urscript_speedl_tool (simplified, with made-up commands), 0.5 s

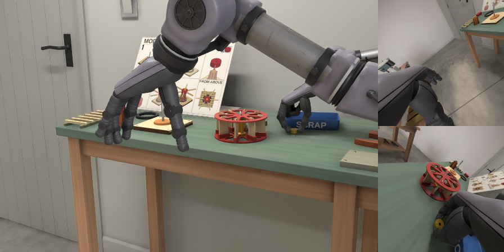R 294 352 1283, 0 100 0, -93 0 36, 18, tips 15 30 124, 22 63 125, 5 63 124, -11 40 63, -27 38 57. L -66 201 694, 0 100 0, 85 0 -53, 96, tips 15 12 123, 26 -106 124, 5 -106 125, -16 -106 122, -40 -102 103. Base. Camera 1190, -1 25 97, 100 3 0

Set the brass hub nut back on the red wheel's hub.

right: speedl(in_tool([0.000, 0.004, -0.122, 0.00, 0.00, 0.00]), a=5)
right: rq_move(247)
right: set_thumb([0.000, 0.002, 0.000])
right: set_index([-0.002, -0.004, -0.001])
right: set_middle([0.000, -0.003, 0.001])
right: set_ring([0.000, 0.002, -0.010])
right: set_little([0.000, 0.002, -0.006])
left: speedl(in_tool([0.000, 0.000, 0.000, 0.00, 0.00, 0.00]), a=5)
left: rq_move(0)
left: set_thumb([0.000, 0.000, 0.000])
left: set_index([0.000, 0.000, 0.000])
left: set_middle([0.000, 0.000, 0.000])
left: set_ring([0.000, 0.000, 0.000])
left: set_little([0.000, 0.000, 0.000])
set_base([0.000, 0.000, 0.000])
